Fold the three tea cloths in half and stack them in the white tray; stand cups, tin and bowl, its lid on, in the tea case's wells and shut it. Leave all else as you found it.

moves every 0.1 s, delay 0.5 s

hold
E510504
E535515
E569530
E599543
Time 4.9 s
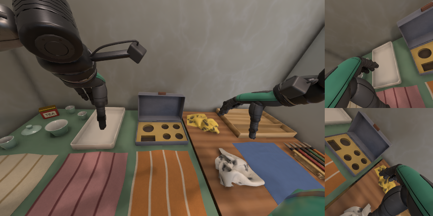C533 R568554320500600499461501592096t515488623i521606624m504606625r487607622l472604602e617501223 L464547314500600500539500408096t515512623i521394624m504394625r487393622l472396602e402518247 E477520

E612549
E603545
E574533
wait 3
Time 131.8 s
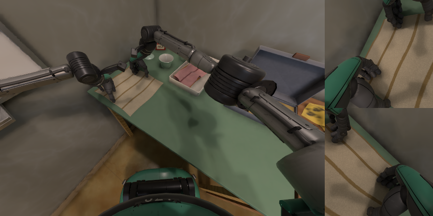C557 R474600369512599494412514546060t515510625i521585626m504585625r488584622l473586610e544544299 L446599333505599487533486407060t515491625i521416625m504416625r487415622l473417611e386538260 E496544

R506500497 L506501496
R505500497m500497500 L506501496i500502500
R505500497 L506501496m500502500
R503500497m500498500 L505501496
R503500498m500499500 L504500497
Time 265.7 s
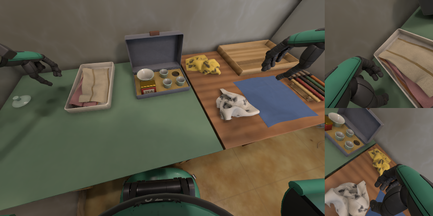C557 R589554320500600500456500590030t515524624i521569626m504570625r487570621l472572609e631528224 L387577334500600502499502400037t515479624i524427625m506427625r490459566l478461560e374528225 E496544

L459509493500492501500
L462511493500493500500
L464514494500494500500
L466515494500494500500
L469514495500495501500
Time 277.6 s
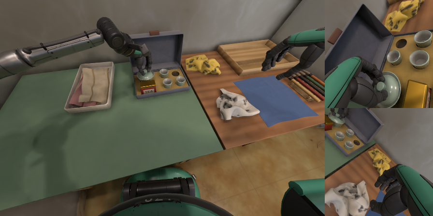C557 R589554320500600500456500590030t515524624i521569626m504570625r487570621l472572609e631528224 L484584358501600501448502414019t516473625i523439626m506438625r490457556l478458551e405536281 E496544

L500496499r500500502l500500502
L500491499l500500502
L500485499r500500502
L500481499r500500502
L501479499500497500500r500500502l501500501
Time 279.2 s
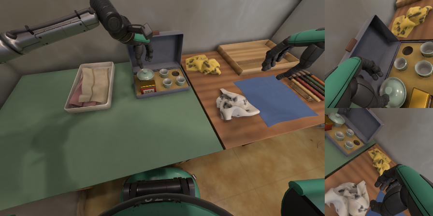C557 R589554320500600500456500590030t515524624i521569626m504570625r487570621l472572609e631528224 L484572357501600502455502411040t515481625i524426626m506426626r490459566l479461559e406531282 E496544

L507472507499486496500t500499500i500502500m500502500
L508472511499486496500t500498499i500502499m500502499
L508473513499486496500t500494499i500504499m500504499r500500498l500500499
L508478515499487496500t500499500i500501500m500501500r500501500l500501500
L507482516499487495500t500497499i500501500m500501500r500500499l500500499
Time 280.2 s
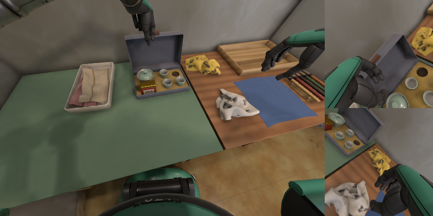C557 R589554320500600500456500590030t515524624i521569626m504570625r487570621l472572609e631528224 L492549365510600500494501400019t515470624i524436625m506435625r490460565l479461559e420520289 E496544

L501498525498491497500
L500501522498492497500
L499504519499494498500
L498507517499495498500
L498507514499496499500
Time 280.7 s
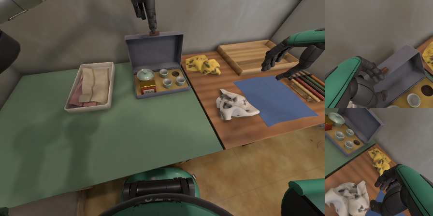C557 R589554320500600500456500590030t515524624i521569626m504570625r487570621l472572609e631528224 L494545377518598498512496401023t515472624i524435625m506434625r490460566l479461560e433518292 E496544

L499504509
L500501503
hold
hold
hold
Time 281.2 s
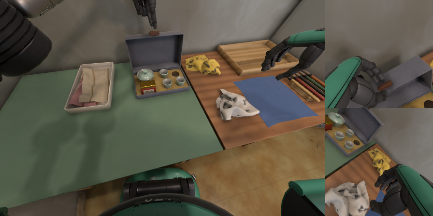C557 R589554320500600500456500590030t515524624i521569626m504570625r487570621l472572609e631528224 L494547387522597496523491403023t515472625i524434625m506434625r490460566l479461560e445518294 E496544

L500504498
L501508497e492502499
L501511496
L500511497
L500510498
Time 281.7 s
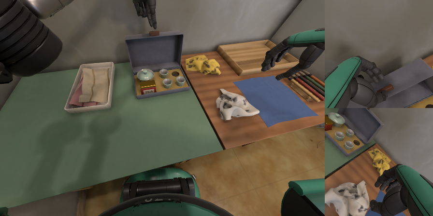C557 R589554320500600500456500590030t515524624i521569626m504570625r487570621l472572609e631528224 L494548388522597496524491403023t515472625i524434625m506434625r490460566l479461560e446518294 E496544

L500508498
L501503497501500500500
L501501494
L502498491502500500500
L503497489503500501500
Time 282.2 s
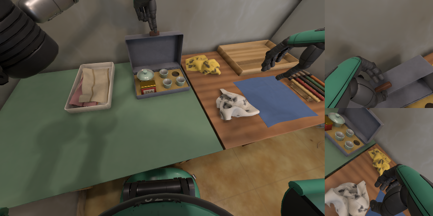C557 R589554320500600500456500590030t515524624i521569626m504570625r487570621l472572609e631528224 L494552387522597496524491403023t515472625i524434625m506434625r490460566l479461560e443520294 E496544

L504497487505500501500
L504497486506500502500
L503498484507500502500
L504498482508500502500i500501500e480497495
L505499480509500502500
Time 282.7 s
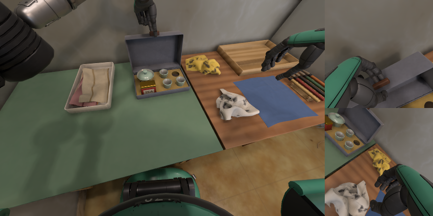C557 R589554320500600500456500590030t515524624i521569626m504570625r487570621l472572609e631528224 L495553384522598499524494403023t515472625i524434625m506434625r490460566l479461560e438521294 E496544

L505499480509501502500
L505500480509501502500
L505501480509500502500
L505502480509500502500
L505503480509500502500
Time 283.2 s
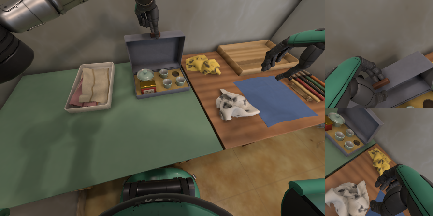C557 R589554320500600500456500590030t515524624i521569626m504570625r487570621l472572609e631528224 L497553377519598511524506403023t515472625i524434626m506434625r490460566l479461560e428520292 E496544

L505504480510500503500
L505505480511500503500e494499498
L505506481511500503500
L504507481511500503500
L504507482511500503500
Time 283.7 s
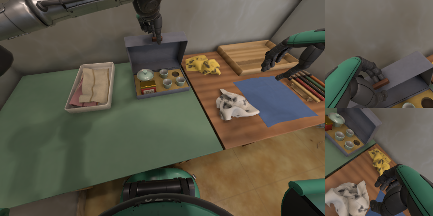C557 R589554320500600500456500590030t515524624i521569626m504570625r487570621l472572609e631528224 L499553368515595527523523405023t515472625i524434626m506434625r490460566l479461560e422521290 E496544

L504508483510500503500
L504508484510500503500
L504508485509500502500
L503508487508500502500
L503507489507500502500e503501501
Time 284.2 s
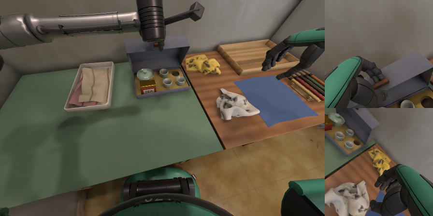C557 R589554320500600500456500590030t515524624i521569626m504570625r487570621l472572609e631528224 L501555359511589545522542412023t515472625i524434626m506434625r490460566l479461560e419522289 E496544

L502506492505500502500
L502503494504500501500
hold
L500501499501500500500
L500500500
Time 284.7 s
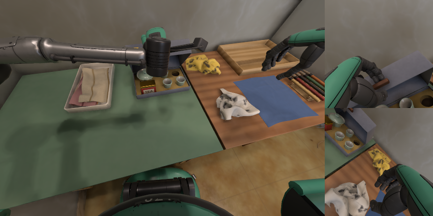C557 R589554320500600500456500590030t515524624i521569626m504570625r487570621l472572609e631528224 L503559352507581558520556420023t515472625i524434626m506434625r490460566l479461560e420524289 E496544

hold
hold
hold
Lt500502500i500497500m500498500
L500499500501499501500t500508500i500492500m500492500
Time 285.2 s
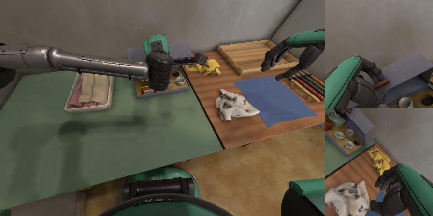C557 R589554320500600500456500590030t515524624i521569626m504570625r487570621l472572609e631528224 L504561350506578562519560422023t515472625i524435626m506434625r490460566l479461560e421525290 E496544

L500498501t500513500i500486500m500487500
L500497502t500517500i500483500m500484500
L499497503500500501500t500518500i500482500m500483500
L499497503t500516500i500485500m500485500
L499497503500499501500
L499497503
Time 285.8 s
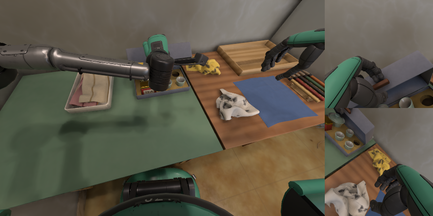C557 R589554320500600500456500590030t515524624i521569626m504570625r487570621l472572609e631528224 L504561351505578563519561423037t515479625i524427626m506427625r490460566l479461560e422525290 E496544

L500497503499499501500
L500497503
L500497503
L499497503
L499497503500499501500
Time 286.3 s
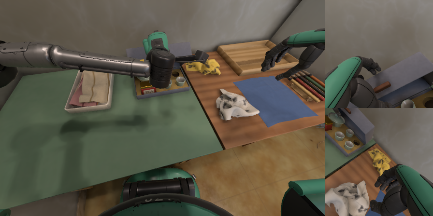C557 R589554320500600500456500590030t515524624i521569626m504570625r487570621l472572609e631528224 L503559352503578563519561423078t515500625i524407626m506407626r490460566l479461560e422524290 E496544

L499497503
L500497502
L499497502500500501500
L499497503500499501500
L499498503
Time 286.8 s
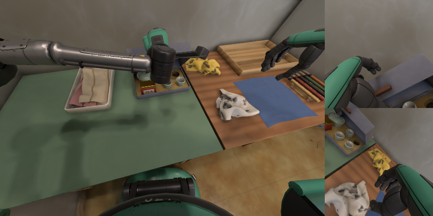C557 R589554320500600500456500590030t515524624i521569626m504570625r487570621l472572609e631528224 L503558354502578562519561423078t515500625i524407626m506407626r490460566l479461560e422524290 E496544

L500498503500499501500
L499498503
hold
hold
L500499500
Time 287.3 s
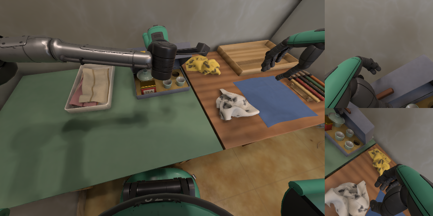C557 R589554320500600500456500590030t515524624i521569626m504570625r487570621l472572609e631528224 L502557355500578562519561423078t515500625i524407626m506407626r490460566l479461560e423523290 E496544

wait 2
L499501502493499499500
L499504504487499499500e501496500
L499506505483499498500e503497501
L500507503484499498500e503498501
L501509498487499498500
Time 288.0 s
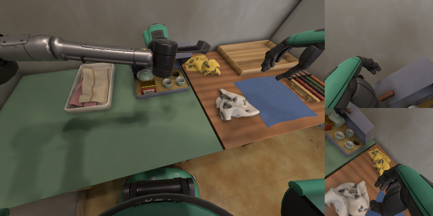C557 R589554320500600500456500590030t515524624i521569626m504570625r487570621l472572609e631528224 L502556356499578562519561423078t515500625i524407626m506407626r490460566l479461560e423523290 E496544

L502510494492500498500
L502511490498500500500
L502509489503500501500
L503509489505500501500
L503510489506500501500
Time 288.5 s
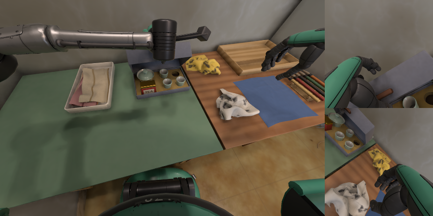C557 R589554320500600500456500590030t515524624i521569626m504570625r487570621l472572609e631528224 L502559357500590543522542412078t515500625i524407626m506407626r490460566l479461560e424522291 E496544

L503511488506500502500
L503512488507500502500
L503513489507500502500
L502513490507500502500e505504502
L501513491507500502500e506503502
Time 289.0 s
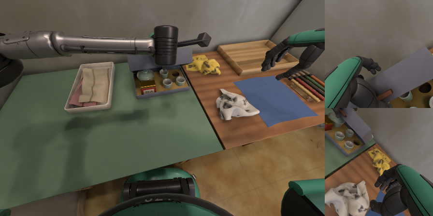C557 R589554320500600500456500590030t515524624i521569626m504570625r487570621l472572609e631528224 L503564352501590543522542412079t515500625i524407626m506406626r490460566l479461560e425525291 E496544

L502513491507500501500
L502514491506500501500
L502514492506500502500
L502514493507500502500
L502514493508500502500
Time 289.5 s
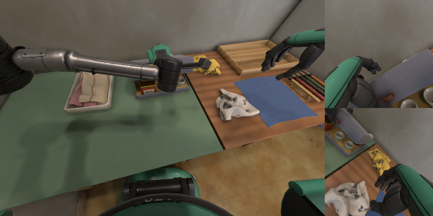C557 R589554320500600500456500590030t515524624i521569626m504570625r487570621l472572609e631528224 L504570347497584554520553418079t515500625i524407626m506406626r490460566l479461560e427527292 E496544

L501514493507500502500t500499500
L501514494507500502500e510507501
L501513495507500502500e510506501
L501512496507500501500
L501512496506500501500
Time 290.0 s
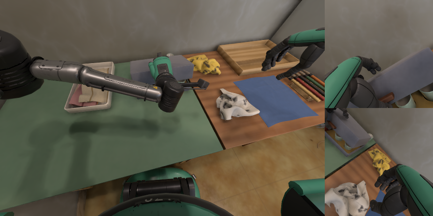C557 R589554320500600500456500590030t515524624i521569626m504570625r487570621l472572609e631528224 L505577344495577563519563425079t515500625i524407626m506406626r490460566l479461560e430532293 E496544

L501510497505500501500e505513500
L501509497505500501500e503515499
L500508498504500501500e501516498
L500506499504500501500e501513498
L500506499503500501500t500498500e500512497
